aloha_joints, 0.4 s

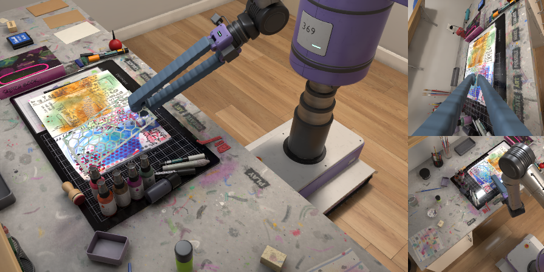R joints -8 58 141 27 -73 87, 755 -76 842, 77 -33 -55, -58 1 -81, 4. Torso joints 209. Camera 1107 657 1506, -44 -56 -70, -79 61 0
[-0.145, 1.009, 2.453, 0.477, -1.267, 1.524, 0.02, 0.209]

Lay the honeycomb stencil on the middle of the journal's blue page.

[-0.157, 1.030, 2.437, 0.502, -1.244, 1.511, 0.08, 0.209]
